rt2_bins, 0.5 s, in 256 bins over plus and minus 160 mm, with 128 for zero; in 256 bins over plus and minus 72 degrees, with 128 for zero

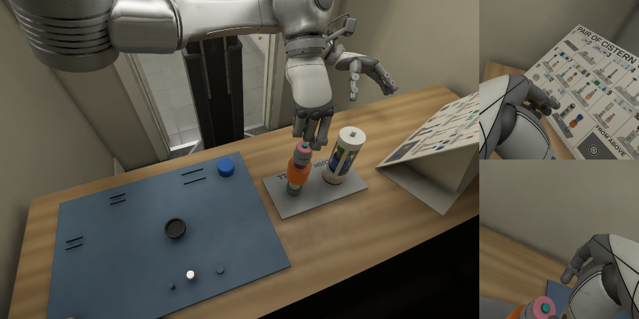R 561 41 231, 2 0 -100, 96 -27 2, 28, tips 15 20 122, 17 81 123, 7 47 80, -11 44 71. L 399 362 132, 89 -6 -46, -7 -100 0, 104, tips 9 10 133, 25 -112 135, 6 -113 135, -11 -113 131. Base. Camera 845 -191 600, -59 18 -79, 33 94 -3

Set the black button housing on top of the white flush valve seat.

0 128 128 128 128 128 128 186 128 128 128 128 128 128 128 128 128 128 128 128 128 128 128 128 128 128 0 128 128 128 128 128 128 128 128 128 128 128 128 128 128 128
